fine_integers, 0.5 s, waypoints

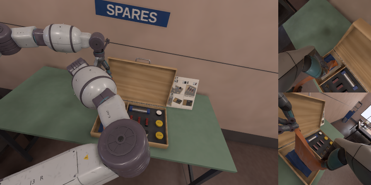R 690 -145 328, -9 10 -99, 64 -76 -13, 0, tips 21 51 154, 30 64 155, 8 60 154. L 864 -53 367, 23 -62 -75, 26 -70 66, 0, tips 21 -55 152, 31 -67 156, 7 -52 149. Base. Camera 296 -562 928, 67 31 -67, 52 -84 13
69041,-14498,32832,-28315,-10389,690,0,2130,5084,15400,3035,6410,15540,796,6023,15405,86427,-5304,36709,23855,4295,1560,0,2131,-5454,15195,3133,-6702,15625,675,-5160,14920,0,0,0

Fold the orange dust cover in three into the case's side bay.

67056,-10289,27466,-28310,-10378,710,50,2677,9196,13376,2800,3626,14225,672,4767,14760,84630,-1583,31500,23868,4309,1530,53,2684,-8833,13424,2754,-3458,14148,676,-4900,14738,6,-10,-2
